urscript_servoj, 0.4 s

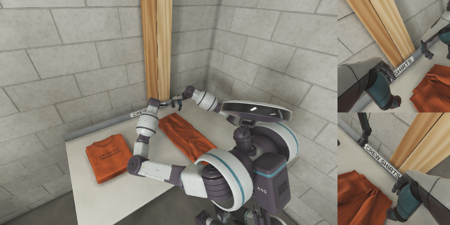R joints 88 34 -45 88 46 -77 22, 899 -177 109, 0 0 -100, 97 26 0, 52, tips 22 22 153, 29 94 155, 6 94 154. L joints 87 27 -43 94 38 -73 28, 898 66 164, 18 -10 -98, -94 29 -20, 52, tips 21 -21 153, 30 -94 155, 6 -94 154. Torso joints 387. Base. Camera -85 572 1004, 66 -44 -61, -54 -84 2
servoj([1.5369, 0.5879, -0.7857, 1.5320, 0.8075, -1.3434, 0.3764]) # right
rq_move(144) # right
set_thumb([0.022, 0.022, 0.153]) # right
set_index([0.029, 0.094, 0.155]) # right
set_middle([0.006, 0.094, 0.154]) # right
servoj([1.5182, 0.4783, -0.7558, 1.6477, 0.6566, -1.2806, 0.4862]) # left
rq_move(143) # left
set_thumb([0.021, -0.021, 0.153]) # left
set_index([0.030, -0.094, 0.155]) # left
set_middle([0.006, -0.094, 0.154]) # left
set_torso([0.387])
set_base([0.000, 0.000, 0.0000])

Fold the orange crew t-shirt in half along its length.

set_index([0.029, 0.093, 0.154]) # right
servoj([1.5278, 0.4432, -0.7257, 1.6201, 0.7041, -1.4637, 0.4381]) # left
rq_move(142) # left
set_index([0.030, -0.094, 0.154]) # left
set_middle([0.006, -0.095, 0.154]) # left
set_base([0.000, 0.000, 0.0001])
